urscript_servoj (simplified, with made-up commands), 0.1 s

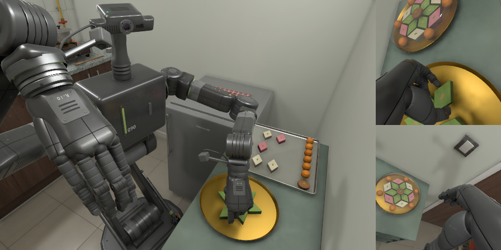R joints 121 55 -60 94 -94 113 -144, 424 -322 398, 0 0 -100, 100 0 0, 96, tips 15 -12 123, 21 106 124, 4 106 125, -13 107 122, -28 104 102. L joints 80 23 -76 93 69 -75 21, 493 0 27, -12 14 -98, -66 73 19, 26, tips 15 -19 124, 15 -76 125, 6 -44 68, -9 -41 60, -21 -41 54. Torso joints 277. Base. Camera 669 -420 655, -53 63 -57, 76 66 2
right: servoj([2.1063, 0.9649, -1.0388, 1.6333, -1.6491, 1.9724, -2.5157])
right: rq_move(0)
right: set_thumb([0.015, -0.012, 0.123])
right: set_index([0.021, 0.106, 0.124])
right: set_middle([0.004, 0.106, 0.125])
right: set_ring([-0.013, 0.107, 0.122])
right: set_little([-0.028, 0.104, 0.102])
left: servoj([1.3995, 0.3932, -1.3219, 1.6263, 1.2108, -1.3083, 0.3604])
left: rq_move(187)
left: set_thumb([0.015, -0.019, 0.124])
left: set_index([0.015, -0.076, 0.125])
left: set_middle([0.006, -0.044, 0.068])
left: set_ring([-0.009, -0.041, 0.060])
left: set_little([-0.021, -0.041, 0.054])
set_torso([0.277])
set_base([0.000, 0.000, 0.0000])

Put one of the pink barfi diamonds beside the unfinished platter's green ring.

right: servoj([2.1077, 0.9638, -1.0382, 1.6353, -1.6478, 1.9742, -2.5126])
left: servoj([1.4277, 0.3507, -1.3332, 1.5676, 1.2514, -1.3734, 0.3423])
left: rq_move(183)
left: set_thumb([0.015, -0.018, 0.124])
left: set_index([0.015, -0.075, 0.125])
left: set_middle([0.006, -0.043, 0.072])
left: set_ring([-0.010, -0.041, 0.063])
left: set_little([-0.021, -0.041, 0.056])
